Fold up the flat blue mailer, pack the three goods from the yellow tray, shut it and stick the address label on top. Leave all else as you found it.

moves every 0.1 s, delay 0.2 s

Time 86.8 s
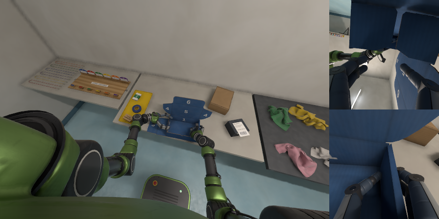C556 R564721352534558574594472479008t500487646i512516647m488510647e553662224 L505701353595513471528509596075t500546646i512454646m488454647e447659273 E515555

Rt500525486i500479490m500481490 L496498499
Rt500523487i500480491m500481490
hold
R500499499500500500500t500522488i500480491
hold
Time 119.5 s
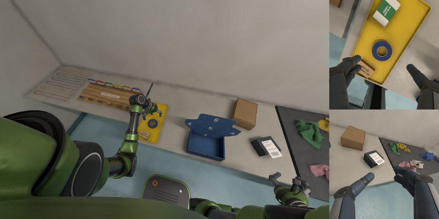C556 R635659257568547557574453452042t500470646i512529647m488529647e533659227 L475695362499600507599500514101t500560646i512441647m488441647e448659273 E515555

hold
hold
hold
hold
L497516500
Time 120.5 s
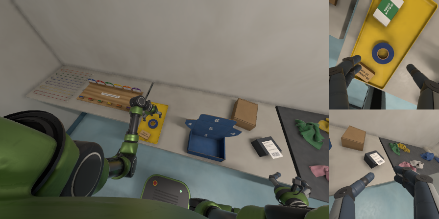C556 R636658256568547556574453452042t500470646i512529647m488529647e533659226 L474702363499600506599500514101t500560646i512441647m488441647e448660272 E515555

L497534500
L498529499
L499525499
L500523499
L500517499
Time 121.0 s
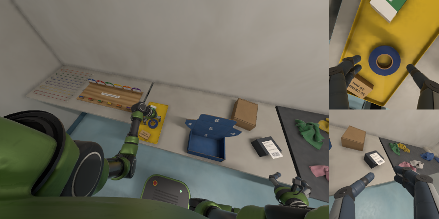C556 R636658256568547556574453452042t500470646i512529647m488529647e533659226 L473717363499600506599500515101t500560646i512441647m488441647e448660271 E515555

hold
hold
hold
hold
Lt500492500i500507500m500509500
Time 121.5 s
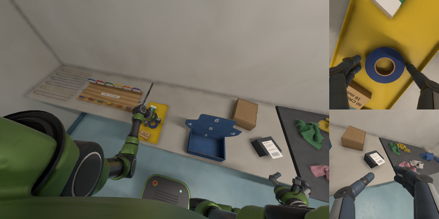C556 R636658256568547556574453452042t500470646i512529647m488529647e533659226 L473723363499600507599500515101t500560646i512441647m488441646e448660271 E515555

Lt500488500i500511500m500513500
Lt500488500i500511500
Lt500489500i500511500m500514501
Lt500499500i500499500m500502501
Lt500496500i500503500m500506501
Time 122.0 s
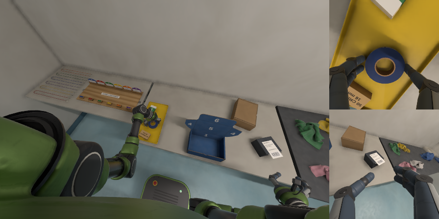C556 R636658256568547556574453452042t500470646i512529647m488529647e533659226 L473724363499600506599500515082t500549646i512451647m488449646e448660272 E515555

Lt500492500i500505500m500509501
Lt500489499i500509499m500511500
Lm500511500
Lt500491499i500509499m500513500
Lt500491499
Li500509500
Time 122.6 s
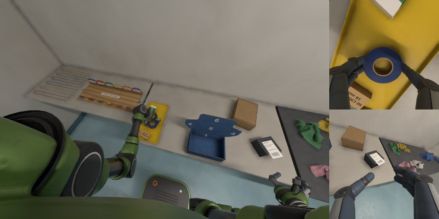C556 R636658257568547556574453452042t500470646i512529647m488529647e533659226 L473723363498600506599501515074t500544645i512454647m488451646e448660272 E515555

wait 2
L500484499
L500467499
L501452498
L504445496
L517446488500502500500
L533450479500504500500
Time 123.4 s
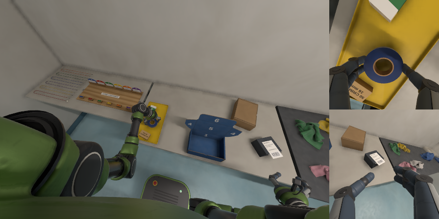C556 R636658256568547556574453452042t500470646i512529647m488529647e533659226 L473717363499600507599500515073t500545645i512455647m488453647e448660271 E515555

L552460468500507500500
L566469458500510500500
L574477450500513500500
L575481444500518500500
L569484437500528499500
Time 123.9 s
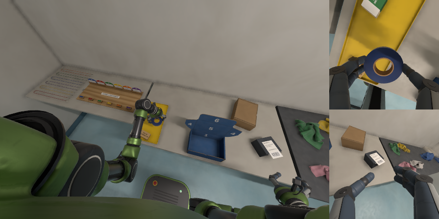C556 R636658256568547556573452452042t500470646i512529647m488529647e533659226 L486699355499600507600500509073t500545645i512455647m488453647e450660267 E515555

L563487431499538499500
L564491434499540499500m500510500
L568495442499536499500
L576499456499527500500
L582501468499519499500
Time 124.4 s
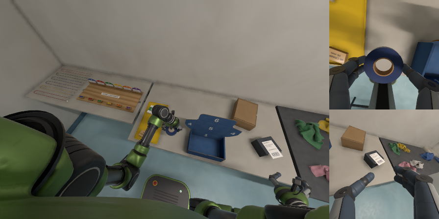C556 R636658256568547556574453452042t500470646i512529647m488529647e533659226 L512693332501600507596501473073t500545645i512455647m488453647e451661262 E515555

L586503476499513499500
L587504480500509499500
L586508482500508499500
L582515484500508499500
L568527488
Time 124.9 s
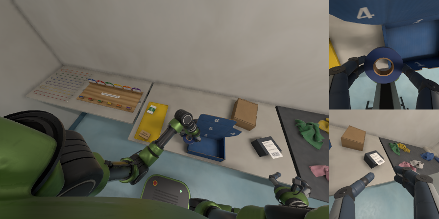C556 R635658256568547556574453452042t500470646i512529647m488529647e533659226 L542694319503600506586501449073t500545645i512455647m488453647e463659269 E515555

L552540493
L534552497
L522557500
L513552501
L507543501
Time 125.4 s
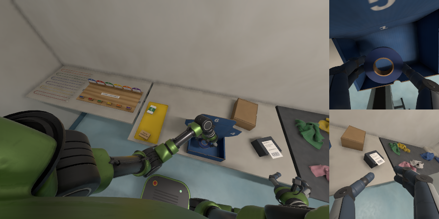C556 R635659256568547556574453452042t500470646i512529647m488529647e533659226 L567704315503600505582500443073t500545645i512455647m488453647e478653274 E515555

L503534500
L500528500
L499519500
hold
hold
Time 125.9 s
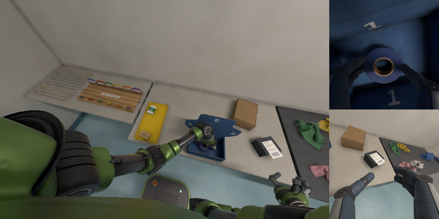C556 R635658256568547556574453452042t500470646i512529647m488529647e533659226 L571721315504600505582500443073t500545645i512455647m488453647e482651276 E515555

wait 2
Lt500492500i500506500m500507500
Lt500497500i500502500m500502500
Lt500501500i500499500m500499500
Lt500502500i500498500m500498500
Lt500503500i500496500m500496500
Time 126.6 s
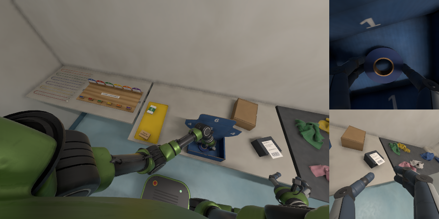C556 R635659256568547556574453452042t500470646i512529647m488529647e533659226 L571724315504600506582500443074t500545645i512455647m488453646e482651276 E515555

Lt500504500i500495500m500495500
Lt500509500i500493500m500491500
Lt500507500m500490500
Lt500504500m500490500
hold
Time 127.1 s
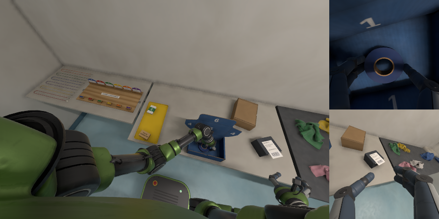C556 R635658256568547556574453452042t500470646i512529647m488529647e533659226 L571724315504600506582500443084t500551645i512450647m488449646e482651276 E515555

hold
hold
L499497500m500499500
L499486500m500501500
L498471499m500502500
L495454499m500505500
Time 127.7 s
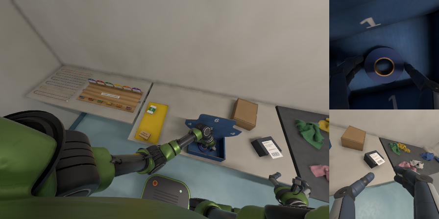C556 R635658256568547556574453452042t500470646i512529647m488529647e533659226 L571724315504600506582500443094t500555645i512447647m488440647e482651276 E515555

L491443499m500506500
L481436499
L469437500
L449448505
L430463510501499500500
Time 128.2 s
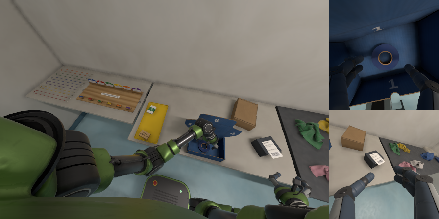C556 R635658256568547556574453452042t500470646i512529647m488529647e533659226 L569708315504600506582500443091t500555645i512447647m488446646e479653275 E515555

L415478514501498500500
L408487516501498500500
L406493517501498500500
L408495521501498500500
L415498533502497500500
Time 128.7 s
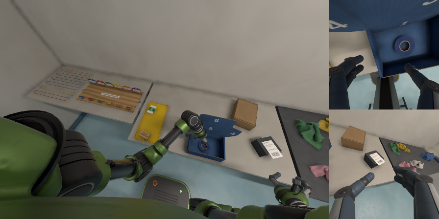C556 R635658256568547557574453452042t500470646i512529647m488529647e533659226 L544694319505600507583500444091t500555645i512447647m488446646e464658269 E515555

L425500549503496500500
L437502564504495500500
L446504575504494500500
L452505582504493500500
L454505583504493500500
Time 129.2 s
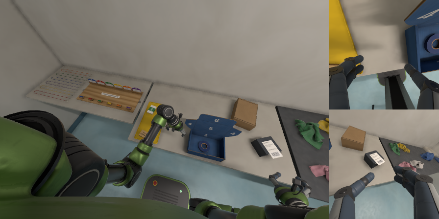C556 R636658257568547557574453452042t500470646i512529647m488529647e533659227 L514693333506599509585500447091t500555645i512447647m488446646e454660266 E515555

L454505581504494499500
L453505576504495499500
L451505570504496499500
L449505565503497500500
L447506562502497500500
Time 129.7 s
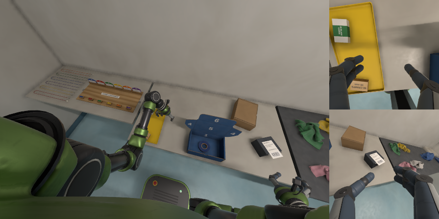C556 R635658256568547556574453452042t500470646i512529647m488529647e533659226 L497695363506599514589501454091t500555645i512447647m488446646e454656282 E515555

L447506560502498500500
L447506559502498500500
L450505555502498500500
L462503540
hold
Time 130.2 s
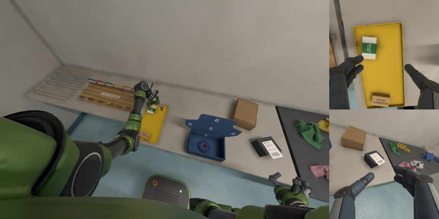C556 R635658256568547556574453452042t500470646i512529647m488529647e533659226 L478697388506598517591501457091t500555645i512447647m488446646e450649300 E515555

hold
hold
hold
hold
L500517500t500495500i500504500m500505500
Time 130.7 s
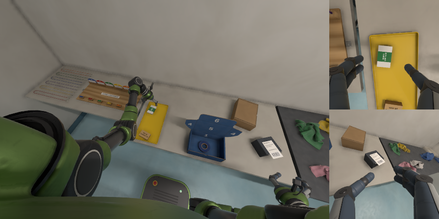C556 R636658256568547556574453452042t500470646i512529647m488529647e533659226 L468698398506598518591502459091t500555645i512447647m488446646e447643309 E515555

L500535501500501500500t500494500
L500548501t500494500i500505500m500505500
L500549501t500499500i500500499m500501500
L500542500501501500500t500496500i500503500m500504500
L500535499t500499500m500502500
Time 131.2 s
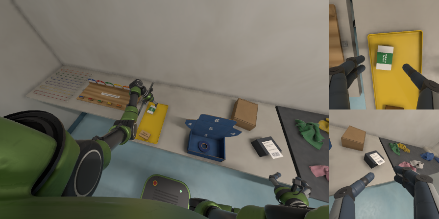C556 R636658256568547556574453452042t500470646i512529647m488529647e533659226 L468706399506598518591502458082t500550645i512450647m488451646e447642310 E515555

L500530499t500496500i500503500m500503500
L500526499t500500501m500501500
L500519499
Lt500501500
Lm500500501
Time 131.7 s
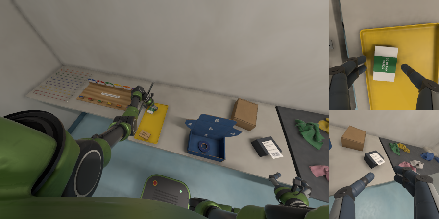C556 R636658256568547556574453452042t500470646i512529647m488529647e533659226 L468720399506598518590502457076t500546645i512453646m488454646e447639314 E515555

Lm500500502
hold
hold
Lt500496500i500505500m500506502
Lt500488500i500512500m500514502
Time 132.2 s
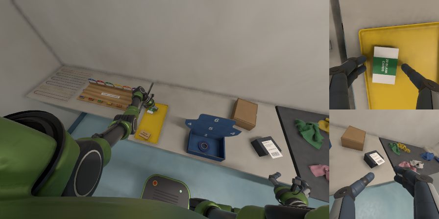C556 R635659257568547557574453452042t500470646i512529647m488529647e533659227 L468721401504598519591505458077t500547645i512453646m488453645e448638316 E515555

Lt500488500i500512500
Lt500488500i500512500m500514501
Lt500496500i500512500m500513501
Lt500503500i500510500m500513501
Li500499500
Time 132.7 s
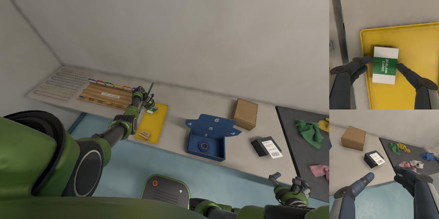C556 R636658257568547557574453452042t500470646i512529647m488529647e533659227 L468721401503598520591505458059t500536646i512465646m488456645e448638316 E515555

Li500498500m500513501
hold
Lt500499500i500501500m500501501
Lt500495499i500504499m500505501
Lt500491499i500507499m500508501
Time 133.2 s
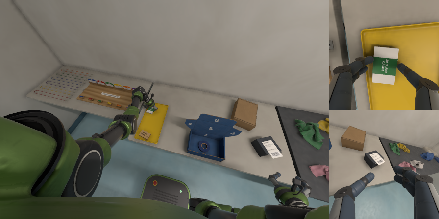C556 R636658257568547557574453452042t500470646i512529647m488529647e533659227 L468721401503598520591505458059t500539646i512469647m488456645e448638316 E515555

hold
Lt500496500i500504500m500507502
Lt500495499i500505499m500509501
Li500506499m500510501
Lt500493499i500507499m500511501
Lt500493499i500507499m500512501
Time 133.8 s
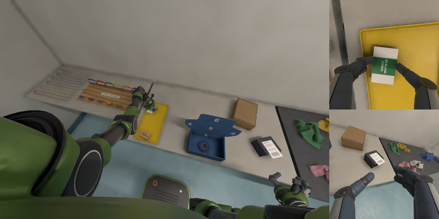C556 R636658257568547557574453452042t500470646i512529647m488529647e533660227 L468721401503598519591505458054t500534645i512471646m488455645e448638316 E515555

Lt500492499i500508499
Lm500513501
Li500508499
L501505497
L501491497
L501475496
